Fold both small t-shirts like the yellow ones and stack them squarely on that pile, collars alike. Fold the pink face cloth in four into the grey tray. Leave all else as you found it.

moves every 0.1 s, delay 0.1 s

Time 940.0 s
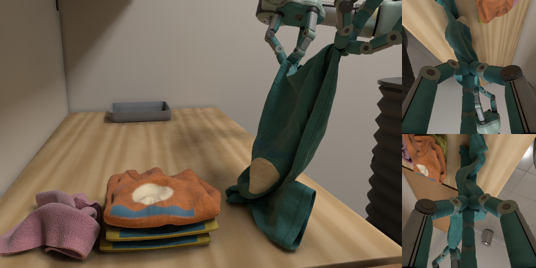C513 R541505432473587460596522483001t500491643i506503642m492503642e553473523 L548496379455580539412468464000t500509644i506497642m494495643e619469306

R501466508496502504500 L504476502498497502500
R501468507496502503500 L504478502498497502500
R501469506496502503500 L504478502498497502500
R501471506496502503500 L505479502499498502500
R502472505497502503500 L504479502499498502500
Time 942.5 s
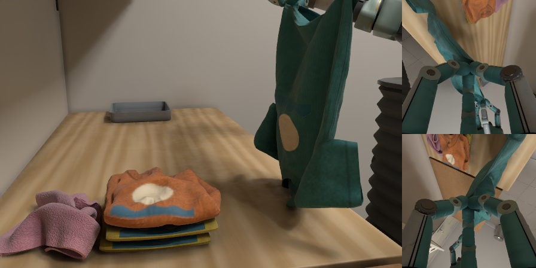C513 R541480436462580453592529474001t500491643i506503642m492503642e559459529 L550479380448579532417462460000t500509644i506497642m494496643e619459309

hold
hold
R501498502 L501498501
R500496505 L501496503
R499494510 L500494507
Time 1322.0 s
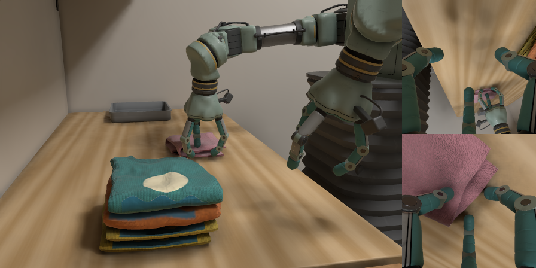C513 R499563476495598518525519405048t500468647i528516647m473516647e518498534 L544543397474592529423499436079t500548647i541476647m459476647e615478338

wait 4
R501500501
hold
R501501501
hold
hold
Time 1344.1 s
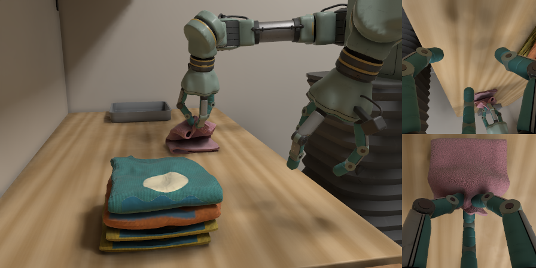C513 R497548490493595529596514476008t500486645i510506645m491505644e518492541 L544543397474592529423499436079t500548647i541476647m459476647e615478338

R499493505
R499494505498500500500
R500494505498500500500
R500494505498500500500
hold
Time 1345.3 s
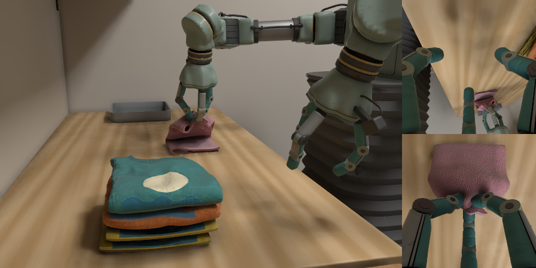C513 R496545492494597525596513475008t500486645i510506645m491505644e519491545 L544543397474592529423499436079t500548647i541476647m459476647e615478338

R500496506495500499500
R500496506495500499500
R500496507495500499500
R500496506495500498500
R500496507495500498500
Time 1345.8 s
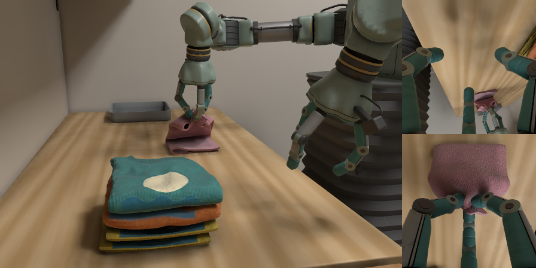C513 R496544494495598519596510475008t500486645i510506645m491505644e519492550 L544543397474592529423499436079t500548647i541476647m459476647e615478338

R499496507494500498500
R499496508494500499500
R499496508494500499500e503511511
R499496509493500498500
R499496509493500498500
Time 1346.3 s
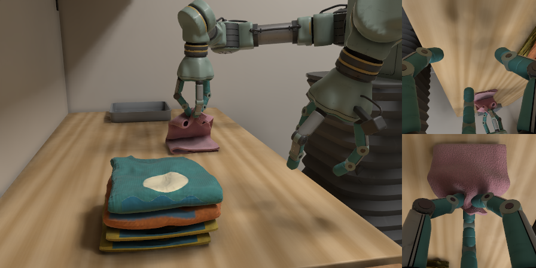C513 R495543496497599511596506474008t500486645i510506645m491505644e520495555 L544543397474592529423499436079t500548647i541476647m459476647e615478338

R499496509493500498500
R499497510493500498500
R498497510492500498500
R498497511492500498500
R498497511491500498500
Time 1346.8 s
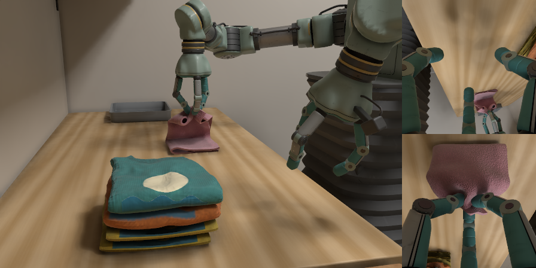C513 R494542500500600500597500474008t500486645i510506644m491505644e523499562 L544543397474592529423499436079t500548647i541476647m459476647e615478338

R498497512491500498500
R498498513491500497500
R497498513491500497500
R497499513491500497500
R497499514490501498500
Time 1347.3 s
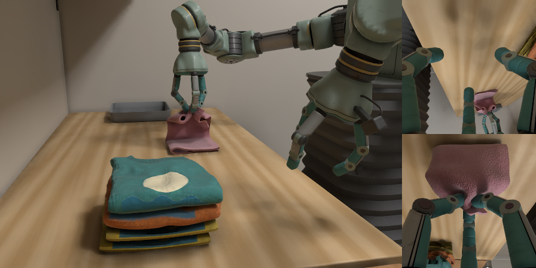C513 R493542504504599487596493474008t500486645i510506644m491506645e526503569 L544543397474592529423499436079t500548647i541476647m459476647e615478338

R498500514490501498500
R498500515490500498500
R498501514491500497500
R497501514491500497500
R497502514491500497500
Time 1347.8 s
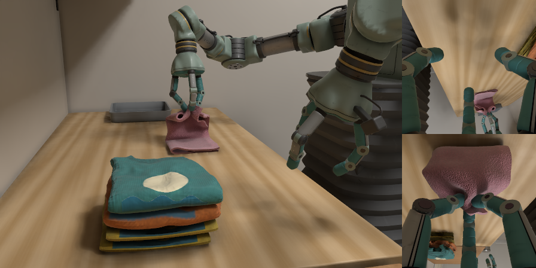C513 R492542509507596473596486475008t500487645i509506644m491506645e530508576 L544543397474592529423499436079t500548647i541476647m459476647e615478338

R497503515490500498500
R497503515490500498500
R497503515491500498500
R497503515492500498500
R497503514492500498500
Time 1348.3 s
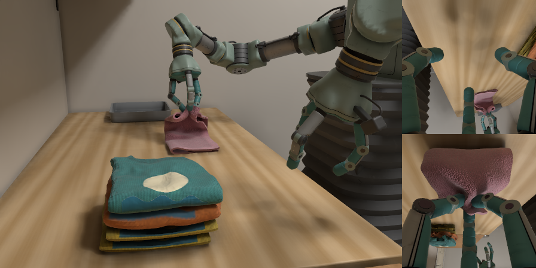C513 R491544515510591460595480478008t500487645i509507644m491506645e535512581 L544543398474592529423499436079t500548647i541476647m459476647e615478338

R497504514492500498500
R497504513492500498500
R498505512492500498500
R497504512493500498500
R498505512493500498500
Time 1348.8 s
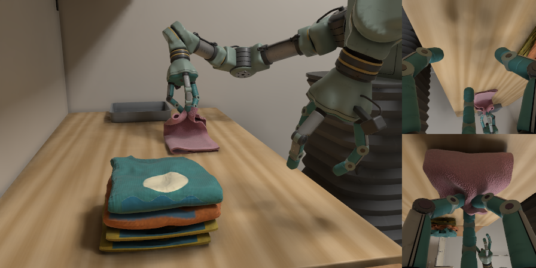C513 R489546520513586450595475481008t500487645i509507644m491506645e538516585 L544543398474592529423499436079t500548647i541476647m459476647e615478338

R498505512493500498500e505510501
R498508512494500498500
R498508512494500498500
R498509511495500499500
R498509511495500499500
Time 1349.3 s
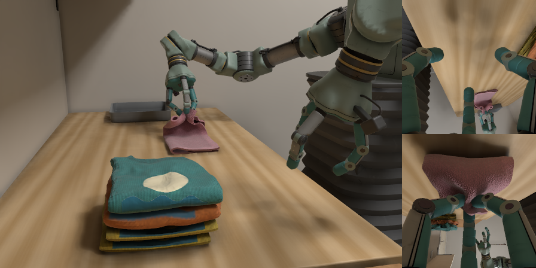C513 R488549525515580442594470483008t500487645i509507644m491506645e541519587 L544543398474592529423499436079t500548647i541476647m459476647e615478338

R498509510495500499500
R498509510495500499500
R498509510495500499500
R499509509496500499500
R499506507497500499500
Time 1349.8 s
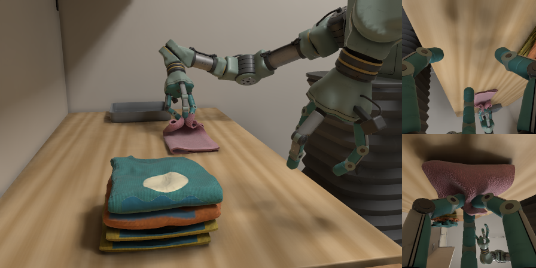C513 R487553529516576437593468486008t500487645i509507644m491506645e543522587 L544543398474592529423499436079t500548647i541476647m459476647e615478338

hold
hold
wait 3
R501498499
hold
hold
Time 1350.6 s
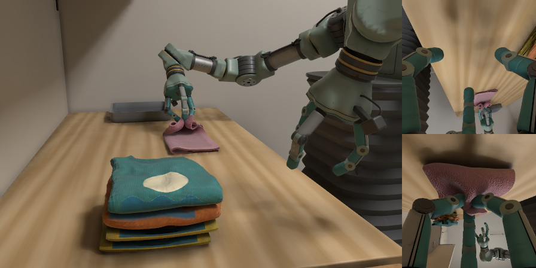C513 R487554530517574435593467486008t500487645i509507644m491506645e543523587 L544543398474592529423499436079t500548647i541476647m459476647e615478338

hold
R502496498501500500500
R502494496503500501500
R503492495505500501500
R503491494505500502500
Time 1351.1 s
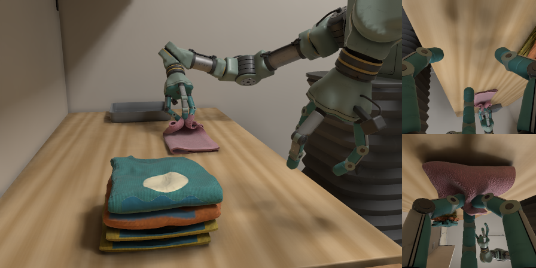C513 R487553529517576437593467486008t500487645i509507644m491506645e543523587 L544543398474592529423499436079t500548647i541476647m459476647e615478338

R503491494505500502500
R502490493505500502500
R503491493506500501500
R503491493506500501500
R503491493506500502500
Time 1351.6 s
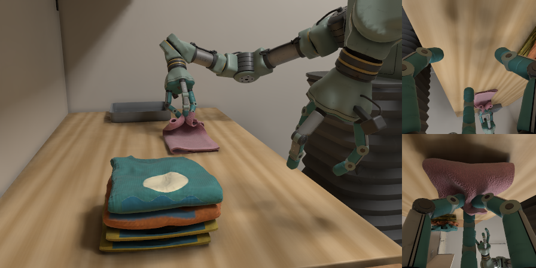C513 R487550526515581443594470483008t500487645i509507644m491506645e542520587 L544543398474592529423499436079t500548647i541476647m459476647e615478338

R503491492506500502500
R503491491507500502500
R503492491507500502500
R504494491508500502500
R504494491508500502500
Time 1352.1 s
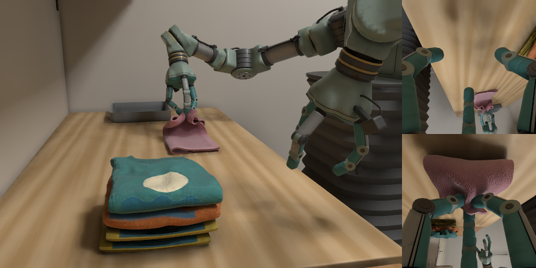C513 R488547523513586451595475480008t500487645i509507644m491506645e539517586 L544543398474592529423499436079t500548647i541476647m459476647e615478338

R504496490508500502500
R504496489509500503500
R504497489509500503500
R504497488509500503500
R504498489509500503500
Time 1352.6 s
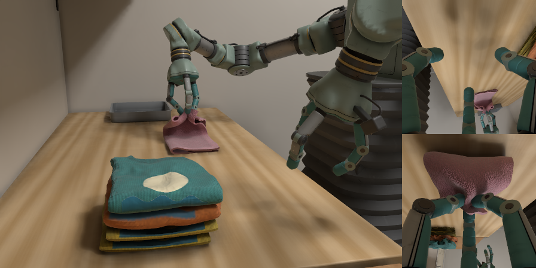C513 R489546518510593464595481477008t500487645i510506645m491505644e535513582 L544543398474592529423499436079t500548647i541476647m459476647e615478338

R505498488510500503500
R505498488510500503500
R505497487510500503500
R505498487510500503500
R505498487510500503500
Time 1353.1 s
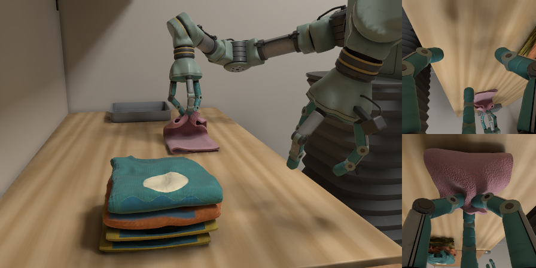C513 R491546513506597478596489475008t500486645i510506645m491505644e531509577 L544543397474592529423499436079t500548647i541476647m459476647e615478338

R505498487511500503500
R505498487511500503500
R505499487510500503500
R505500487510500503500
R505501487509500503500
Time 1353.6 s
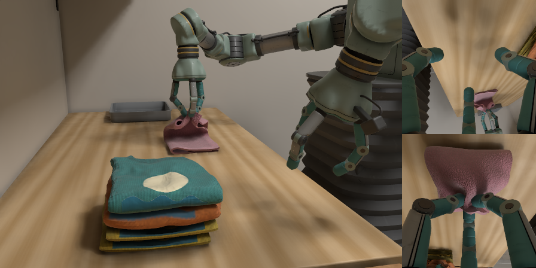C513 R492546508502600492596496474008t500486645i510506645m491505644e527505572 L544543397474592529423499436079t500548647i541476647m459476647e615478338

R506502487510500503500
R506504487509500502500
R506505488509500502500
R505506489509500502500
R505506489508500503500
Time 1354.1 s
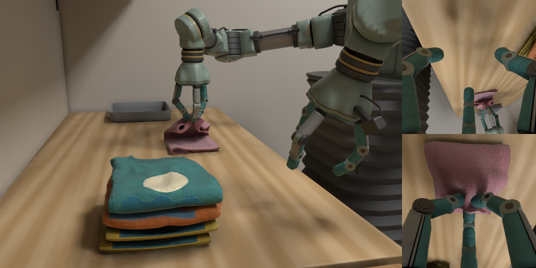C513 R494548503499600506596502473008t500486645i510506645m491505644e524502564 L544543397474592529423499436079t500548647i541476647m459476647e615478338

R504505490508500503500
R504506490508500503500
R504505491507500502500
R504505491507500502500e496501479
R504505492506500502500
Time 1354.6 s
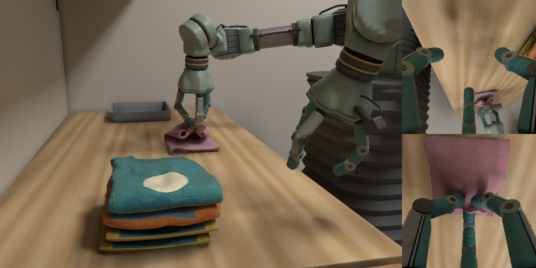C513 R495551499496598518596509474007t500486645i510506645m492505644e521499555 L544543397474592529423499436079t500548647i541476647m459476647e615478338

R504506492506500502500
R504506492506500502500
R503506493506500502500
R503506493506500502500
R503506494505500501500
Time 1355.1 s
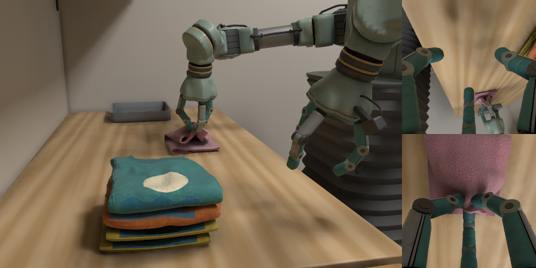C513 R496554495493596527596514475007t500486645i510506645m492505643e520499548 L544543397474592529423499436079t500548647i541476647m459476647e615478338

R504506494505500501500
R503505494504500501500
R503503496503500501500
hold
R501499501
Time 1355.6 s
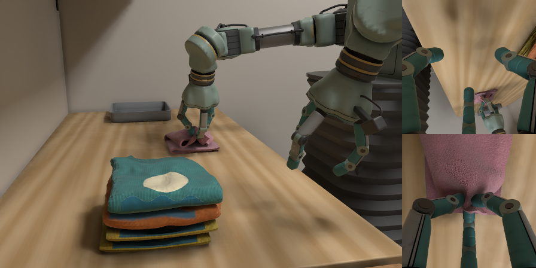C513 R497556492492594533596516476007t500486645i510506645m492505643e519499542 L544543397474592529423499436079t500548647i541476647m459476647e615478338

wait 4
R501499502
hold
hold
R501499501
hold
hold
R501500501
R501502500
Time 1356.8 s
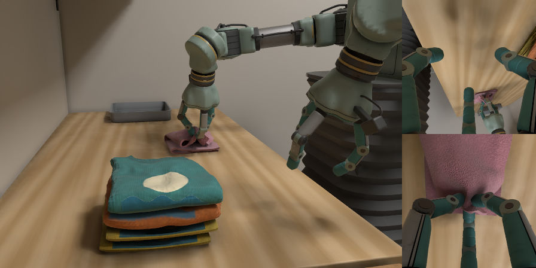C513 R497557493492594533596516476007t500486645i510506645m492505643e519499542 L544543397474592529423499436079t500548647i541476647m459476647e615478338

R501504500
R501505500499499500500
R501505500
R501506500498500500500
R501506500
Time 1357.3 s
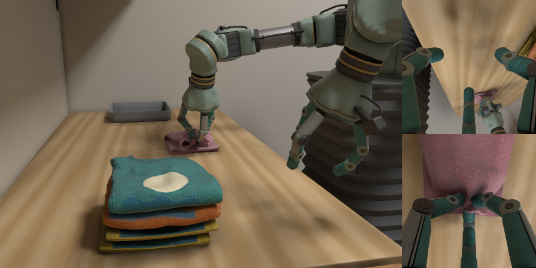C513 R497558492492594532596516477007t500486645i510506645m492505643e519501542 L544543397474592529423499436079t500548647i541476647m459476647e615478338

R501506500498500500500
R501505500
R501504500
hold
hold
